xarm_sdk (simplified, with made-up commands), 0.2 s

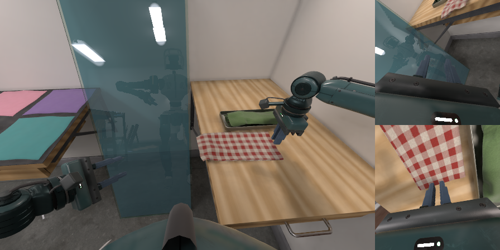R 460 -336 861, -1 0 -100, 99 -14 -1, 12. L 359 189 870, 69 -59 -42, -67 -27 -69, 37. Base. Head -2 42. Camera 113 -3 1251, 74 -3 -67, -4 -100 0
right.set_servo_cartesian([459.5, -336.3, 861.1, -179.6, 0.2, 82.1])
right.set_gripper_position(94)
left.set_servo_cartesian([358.6, 189.4, 870.2, -121.5, -35.5, -111.1])
left.set_gripper_position(285)
base.move(0.0, 0.0, 0.0)
head.move(-2.1, 41.9)

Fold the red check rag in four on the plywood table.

right.set_servo_cartesian([460.0, -335.5, 860.3, -179.3, -0.3, 73.2])
right.set_gripper_position(113)
left.set_servo_cartesian([358.6, 189.4, 870.1, -121.5, -35.5, -111.1])
base.move(-0.2, -0.1, 0.0)
